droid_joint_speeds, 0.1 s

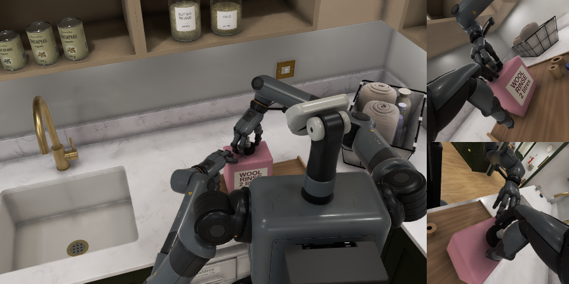R joints 83 16 -63 52 115 -85 -78, 581 90 1101, -1 0 -100, -60 80 1, 63, tips 17 7 124, 27 86 125, 6 86 125, -13 41 67. L joints -15 33 -6 135 49 -44 -17, 495 178 1059, 42 -31 -85, -68 51 -53, 96, tips 17 13 122, 29 -104 124, 6 -107 124, -18 -107 121. Torso joints 788. Camera -619 228 2108, 78 -1 -63, -4 -100 -3

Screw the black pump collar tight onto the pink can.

[0.00, 0.00, 0.00, 0.00, 0.00, 0.00, 0.00, 0.36, -0.001, 0.025, 0.000, 0.000, -0.019, 0.000, 0.000, -0.024, 0.000, 0.000, 0.000, 0.000, 0.00, 0.00, 0.00, 0.00, 0.00, 0.00, 0.00, 0.09, 0.000, 0.000, 0.000, 0.000, 0.000, 0.000, 0.000, 0.000, 0.000, 0.000, 0.000, 0.000, 0.000]
